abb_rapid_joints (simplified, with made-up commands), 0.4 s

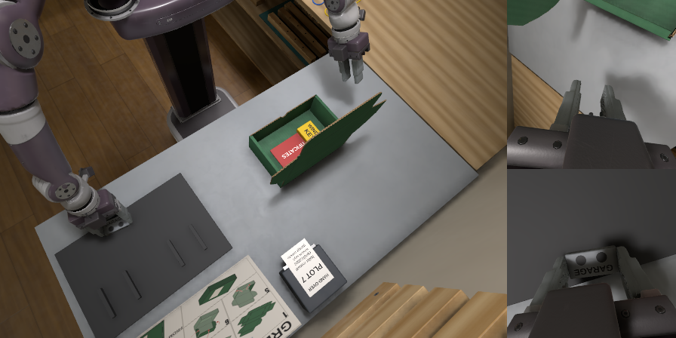R joints 43 54 33 66 31 17 -64, 441 -498 850, 25 -3 -97, -14 -99 0, 67. L joints 12 21 48 97 1 -18 -91, 487 277 956, 51 11 -85, -83 -17 -53, 30. Torso joints 804. Base. Camera 738 -274 1607, -26 22 -94, 58 82 3
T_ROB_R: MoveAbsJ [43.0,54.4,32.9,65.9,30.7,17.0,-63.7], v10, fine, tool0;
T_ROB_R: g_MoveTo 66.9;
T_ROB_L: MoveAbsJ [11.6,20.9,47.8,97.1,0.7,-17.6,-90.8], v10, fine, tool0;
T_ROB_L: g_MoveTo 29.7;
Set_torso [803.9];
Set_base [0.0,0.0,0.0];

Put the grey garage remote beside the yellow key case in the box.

T_ROB_R: MoveAbsJ [42.6,46.8,32.1,71.9,27.4,19.4,-61.1], v150, fine, tool0;
T_ROB_R: g_MoveTo 57.1;
T_ROB_L: MoveAbsJ [11.7,20.9,47.8,97.1,0.6,-17.6,-90.7], v10, fine, tool0;
